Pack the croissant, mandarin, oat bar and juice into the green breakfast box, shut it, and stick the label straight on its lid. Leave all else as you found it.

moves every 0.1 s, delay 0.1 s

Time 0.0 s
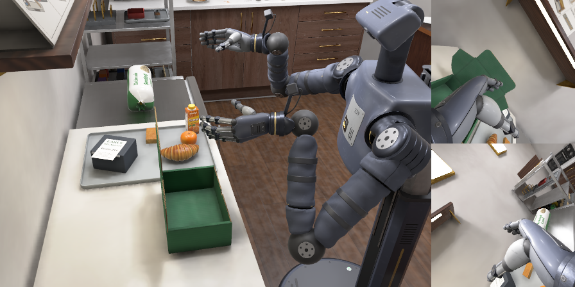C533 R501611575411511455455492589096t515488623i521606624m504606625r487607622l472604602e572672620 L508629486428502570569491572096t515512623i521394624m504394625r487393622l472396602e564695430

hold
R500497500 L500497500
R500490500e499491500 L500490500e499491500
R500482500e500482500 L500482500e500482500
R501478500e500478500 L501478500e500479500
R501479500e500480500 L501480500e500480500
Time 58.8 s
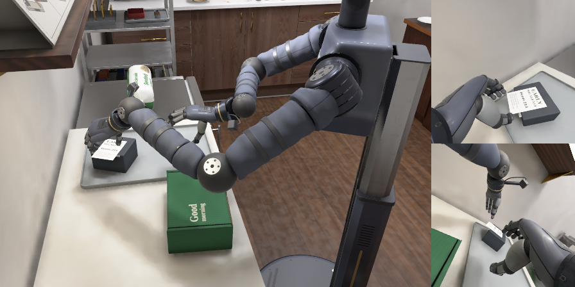C533 R478668519446584504416446506075t515502625i521592625m504592625r487593621l472592608e540645595 L422670512496591542600506495047t515484625i521422625m504422626r488422622l472420609e507642436

R503499501500491501500t500501500i500496500m500497500r500497500l500497501 L500502499499506507500t500496500i500502500m500503500r500502500l500503500
R503499504499481501500t500510500i500487500m500489500r500489500l500489501 L498506499497512513500t500494499m500502499r500504500
R503499507498476501500t500511500i500487500m500488500r500487500l500489501 L497509500496515516500t501486497i500506499m500504499l500503500
R504498507498475502500t500510500i500494500m500494500r500494500l500497499e514481542 L497509500496517518500t500496500i500502500m500501500
R504498506498474502500t500503500i500497500m500495500r500495500l500499499e514477540 L497509499496518519500t500492499i500505500m500503500
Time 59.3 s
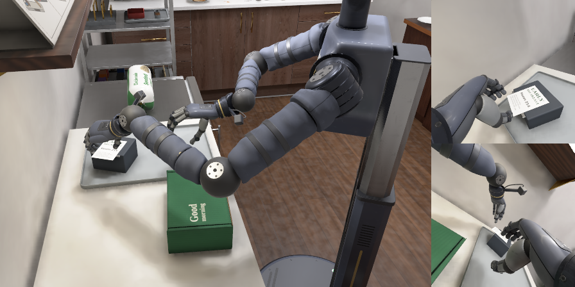C533 R479668520445583491418444488058t515509625i521581625m504582625r487583621l472582610e544642607 L421672511488591540595522479037t515477624i521425625m504425625r488425622l472423609e509643433

R504498505498473502500t500503500m500497500e515478536 L498510497496517519500t499507501i500499500m500501500
R504498505498473502500t500498500i500500501m501500500l500498500e514479530 L497510497497517518500i500499500
R503498505498474501500t500507499i500496500m500499500 L497509499497517518500t500507501
R502499505498478501500t500502500i500499500 L497507498497514516500
R502499504498482501500t500507499i500496499m500497499 L497507498497511513500
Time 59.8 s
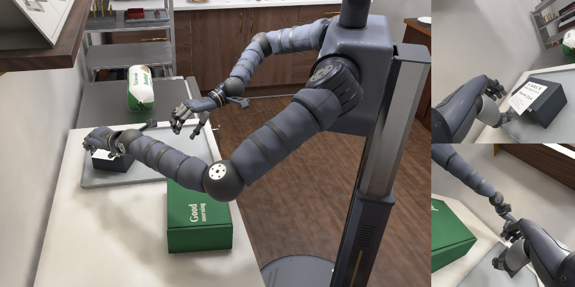C533 R481667521454581463435441452050t515514625i521578626m504579625r487578621l472580609e550630625 L419677511470586540570549448038t515480624i521426625m504426625r488426622l472424609e510641427

R502499503499484501500t500499500i500501500m500499500 L497506498497510511500e506516508
R501498503499482501500 L498507499497512512500e511530517
R501498504498479501500m500501500 L498508499497515515500e512533523
R502499505498477501500m500501500 L497509498496516517500e508525525
R502498505499476501500 L496510498496516518500
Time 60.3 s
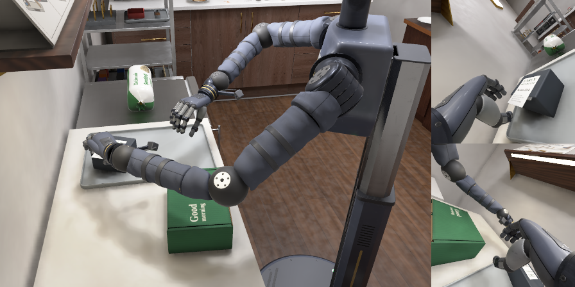C533 R483666523468579447457438434046t515516624i521577625m504577625r487578621l472580609e550623628 L417680510459580544543560432039t515480625i521426625m504426625r488426622l472424609e514650433

R502498505499475502500 L496510498496517519500
R502498503498477501500 L496510498495517519500
R502499502499483500500 L496509497495517519500
R502499501500491500500 L496509498496516517500
L497507499497512513500
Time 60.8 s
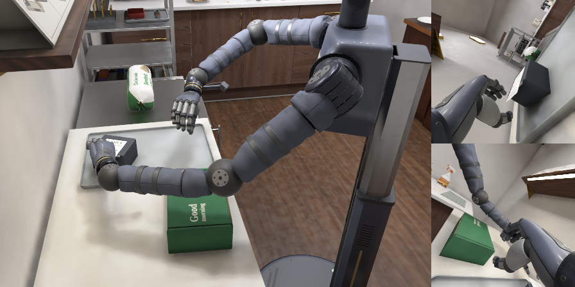C533 R484665525491577437489436424047t515516624i521578625m504578625r487578621l472580609e544619623 L414686508448567553498561421039t515480625i521426625m504426625r488426622l472424609e511652447

hold
hold
hold
L500500499500500500500
hold
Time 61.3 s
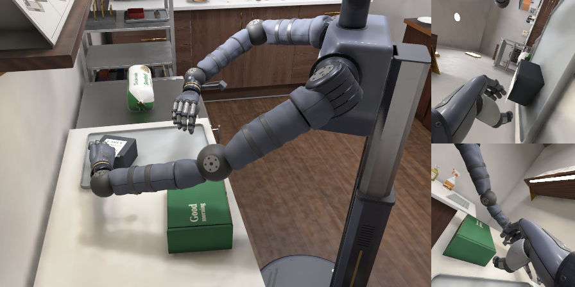C533 R485665525493577436491436424047t515516624i521578625m504578625r487578621l472580609e544618622 L413687508447563557482558420039t515480625i521426625m504426625r488426622l472424609e506647453

R500500501
L501500504t500497499r500501500l500501500
L502501512t500492499i500503500m500501500
L503501517t500499500i500501500r500504500l500504500
L503500517t500495500i500502500
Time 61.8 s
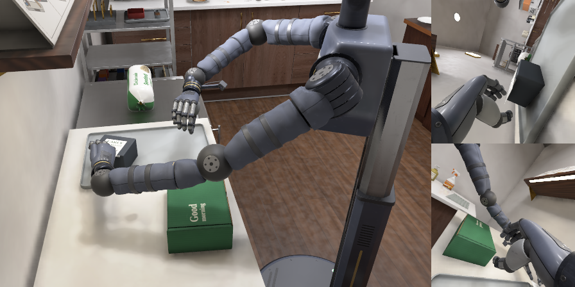C533 R485665525493577436491436424047t515516624i521578625m504578625r487578621l472580609e544618622 L413687511447563557482558420036t515477624i521427625m504427625r488426622l472424609e506648454

L503500514t500501500m500502500r500502500
L503499514t500496499i500502500m500501500
L503499510t501491498i500505499m500503500r500503500l500503500
L502497504t500498500i500504500m500504500r500505500l500505500
L500496500t500500501l500505500
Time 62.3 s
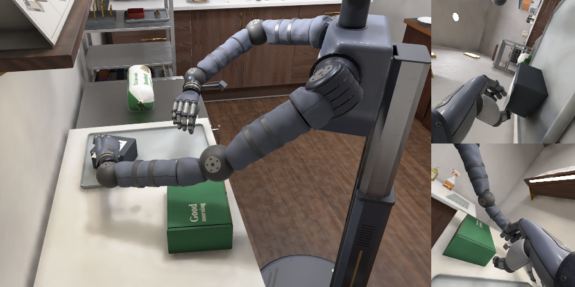C533 R485665525493577436491436424047t515516624i521578625m504578625r487578621l472580609e544618622 L415687519447563557482558420028t515472623i521430625m504429625r488430622l472428609e507650456

L500496499t499501502i500502501m500504501r500505500l500505500
L500496500t499499501i500503501m500504501r500505500l500505500
L500496500t500496500i500504500m500505500r500505500l500505500
L500495500t500495500i500506500m500506500r500505500l500505500
L500496500t500495500i500506500m500506500r500505500l500505500
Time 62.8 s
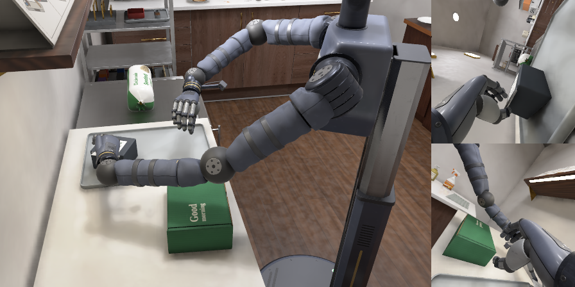C533 R485665525493577436491436424047t515516624i521578625m504578625r487578621l472580609e544618622 L415685519447563557482558420020t515470625i521435626m504436626r488438622l472437609e508651455

Lt500496500i500506500m500505500r500505500l500505500
L500499499t500495500i500506500m500506500r500505500l500505500
L500500498t500495500i500506500m500506500r500505500l500505500
L500501498t500495500i500506500m500506500r500505500l500504500
L500501498t500495500i500505500m500505500
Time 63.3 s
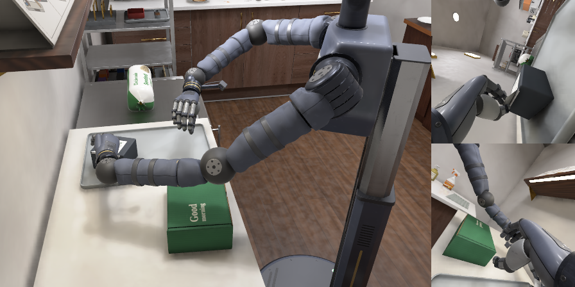C533 R485665525493577436491436424047t515516624i521578625m504578625r487578621l472580609e544618622 L415684518447563557482558420003t515463625i521444626m504445626r488446622l472444609e508651455

Lt500496499i500505498m500501499r500505500l500505500
Lt501488495i499509496m500502498
Lt502481492i499513494m500503497
Lt502479491i498515494m500504498
Lt502481492m500505498
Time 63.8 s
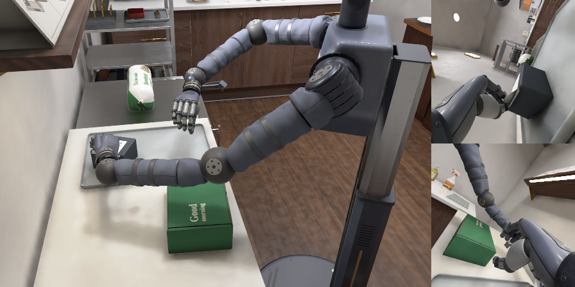C533 R485665525493577436491436424047t515516624i521578625m504578625r487578621l472580609e544618622 L415684518447562557482558420000t515459624i521445626m504449625r488452622l472450609e508650455

Lt502483493
Li500515494
L500497501
L500489503
L501482504i499514494
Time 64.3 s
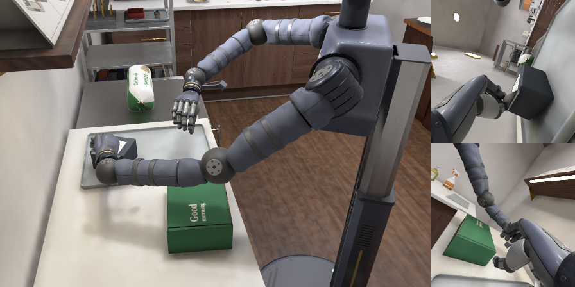C533 R485665525493577436491436424047t515516624i521578625m504578625r487578621l472580609e544618622 L415684518447563557482558420000t515458624i521446626m504449625r488453622l472451609e508651454

L502478505t502486494i499510495e500498489
L502476505t502489496i499508497
L501473502m500505497
L501469498501499501500
L503465493501498501500
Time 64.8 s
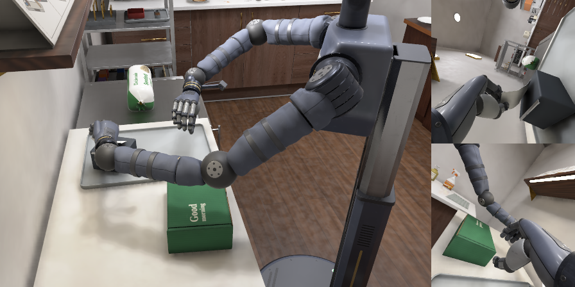C533 R485665525493577436491436424047t515516624i521578625m504578625r487578621l472580609e544618622 L415672520447563557483557420000t515458623i522447626m504448625r488453622l472451609e508650449

L509470487503493502500
L519482483506486505500e529519460
L527494481508480506500t502487495i498510496m501505497
L531501480510478507500t502485494i498511495m501506497
L531503481510477508500t502483493i499512495
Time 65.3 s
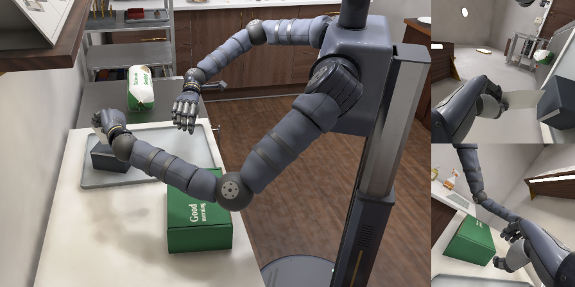C533 R485665525493577436491436424047t515516624i521578625m504578625r487578621l472580609e544618622 L422659513432555549495563422000t515458624i521447626m504448625r488453622l472451609e520656431

L530503484508478508500
L530501486508479508500m501507496e520487464
L533500486508479509500e520494476
L535500485507477509500
L537498485507476509500
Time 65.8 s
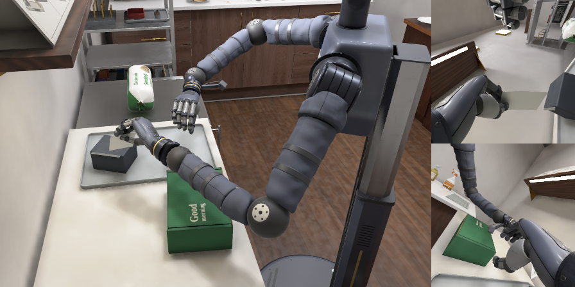C533 R484665525493577436491436424047t515516624i521578625m504578625r487578621l472580609e544618622 L439659503410536523514575435000t515458623i522448626m504448625r488453622l472451609e537657414

L537495486507475509500
L538495487506475509500
L538497487506474508500
L539499487506474507500
R498499496 L539502487507474505500
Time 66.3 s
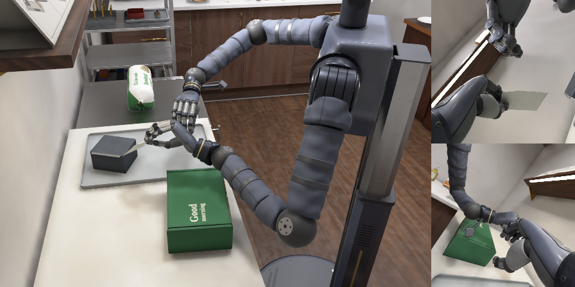C533 R485665525493577436491436424047t515516624i521578625m504578625r487578621l472580609e544618622 L460657494404521483526585455000t515458623i522448626m505448625r488453622l472451609e555671421

R494497484 L539505488508474502500
R489496471 L539508489508474500500
R485494462 L538510488509475499500e530515539
R484493459 L536511488510476498500e523510535
R486494463500500501500 L533511490509477498500e517507532
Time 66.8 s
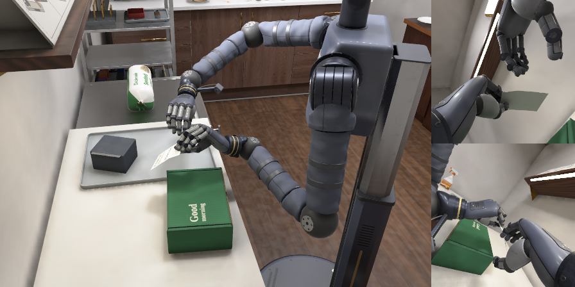C533 R480663514493577436491436424047t515516624i521578625m504578625r487578621l472580609e538618614 L483660486420524444538591485000t515458623i522448626m505448625r488453622l472451609e573682440

R490496473 L527509493507481498500e514505527
R495498487 L515505497503490498500t503484493
R499499497 Lt503485494
L499500501500499500500t502490497i498509497m500506497
L499500500
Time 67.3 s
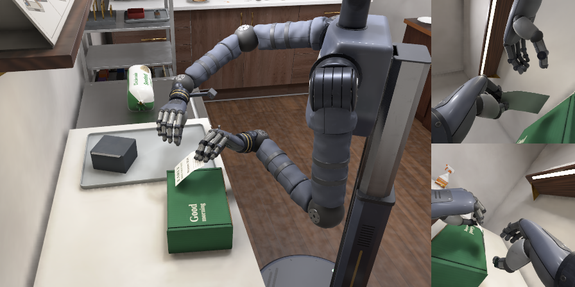C533 R476661501492577436491436424047t515516624i521578625m504578625r487578621l472580609e532618604 L495664482438533429542591504000t515458623i522448626m505448625r488453622l472451609e580684450

Li499509496
L500500500t502489496
hold
hold
R502504487 L502509500493500500500
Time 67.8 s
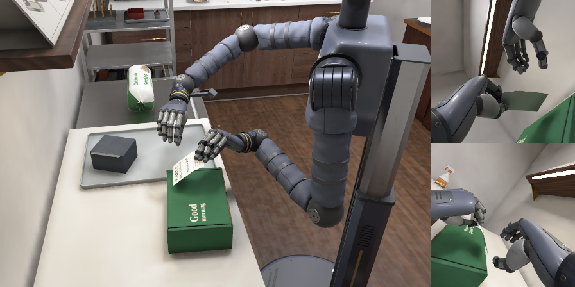C533 R476661501492577436491436424047t515516624i521578625m504578625r487578621l472580609e532618604 L495664482438533429542591505000t515459624i522448625m504448625r488453622l472451609e580684451

R503508474 L504518499487501499500
R503510467 L507520498489501499500
R502510465 L510519499495500499500
R503513467 L511519501498500498500
R503515472 L510518502500500496500
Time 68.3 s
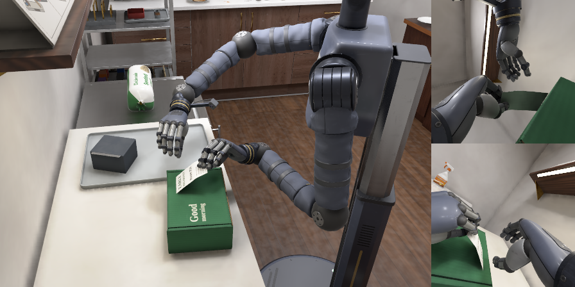C533 R477665488492577436491436424047t515516624i521578625m504578625r487578621l472580609e530622595 L498672481438523425543590492000t515459624i522448625m504448625r488453622l472451609e582683447

R502517477 L509517501501500494500
R502519481e503522481 L507516501501500493500e506499500
R502519487e506524486 L503510500500500495500
R501516493e506519491 L501503500
R500513497 L500500500500500499500
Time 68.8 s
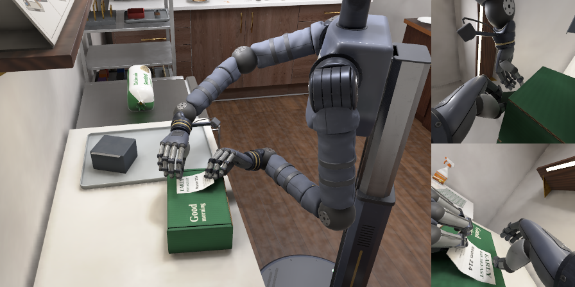C533 R479675476492577436491436424047t515516624i521578625m504578625r487578621l472580609e530632583 L502680482440529425551585492000t515458624i522448625m504448625r488453622l472451609e586682447

R500511499
R500507500
hold
Rt499495501 L500500500
Rt499493501
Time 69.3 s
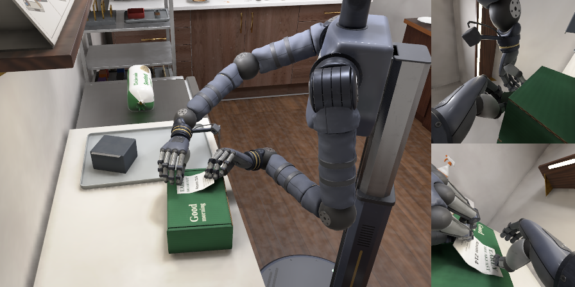C533 R479679476492577436491436424043t516520624i521578625m504578625r487578621l472580609e531635581 L502680482440529425552585492000t516459624i522448625m504448625r488453622l472451609e586682447

Rt499492501 Lt501492497i499507497m500505497
Rt499491501 L499499500502499498500t500497499i499502499m500502499
R500505500 L498497500504499497500t500501500i500499500m500499500r500499500l500499500
Rt498490501 L497496499506499495500t500502500i500498500m500497500r500497500l500497500
Rt498489501 L496496498507499494500t500503500i501497500m500496500r500496500l500496500
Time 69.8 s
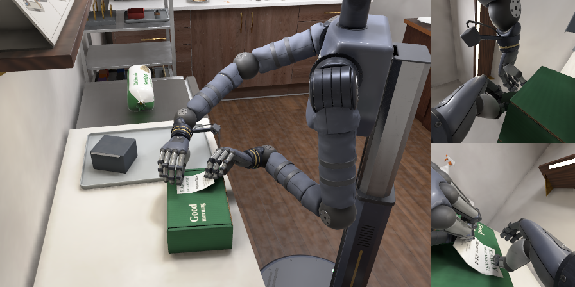C533 R479679475492577436491436424043t515520624i521578625m504578625r487578621l472580609e531635581 L502680482442533426554584495000t515459624i521447626m504448625r488452622l472451609e586682448

Rt499488501 L496497498507499494500t500505500i500495500m500496500r500495500l500495500
Rt499487501 L498498499506499494500t500509500i500493500m500493500r500490500l499490500
Rt499486501 L504498499504499496500t499510500r500492499l500492500
Rt499485501 L511499500t499508500i499497500r500492500l500493500
L516499501501500499500t498503501m500498501l500495500
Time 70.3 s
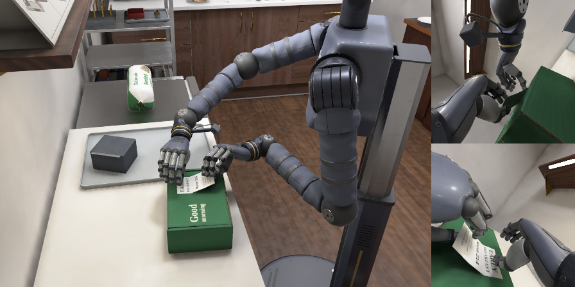C533 R479679475492577436491436424043t516520624i521578625m504578625r487578621l472580609e531635581 L502679482447547429562578505013t517468624i522440625m504440625r488442621l472440609e589683451

Rt498485500 L516500501502500499500t499498501l500497500
Rt498484500 L513500498503502499500t500497500
L510500494505505500500e508494481
Rt499484500 L506500488508509500500e505491467
Rt499483500 L502500483510512501500
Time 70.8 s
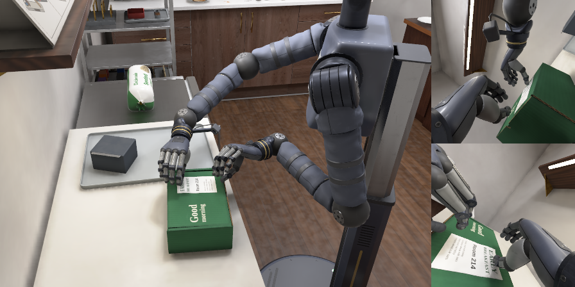C533 R479679475492576436491436424044t515518624i521578625m504578625r487578621l472580609e531635581 L510679481445551434563577507015t515469624i521439625m504438626r488438622l472436609e595680447

L499500481511513501500
R499506501t499482499 L499500481511514501500
L499501481511514501500
L499503483511512501500
Rt499482500 L499508489507508501500
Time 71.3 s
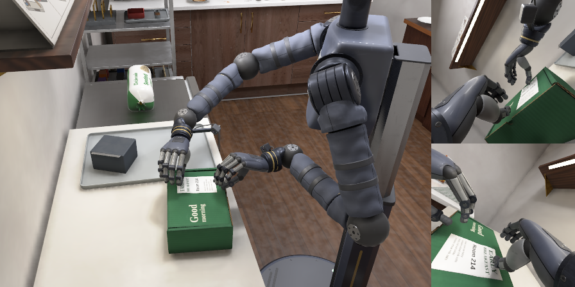C533 R479679475492577436491436424046t515517624i521578625m504578625r487578621l472580609e531635581 L510679472431561461564577507015t515468624i521439625m504438626r488438622l472436609e596669420

L499512495503504500500
L499509499
hold
hold
R504505509500503500500t500484500 Lt500503501
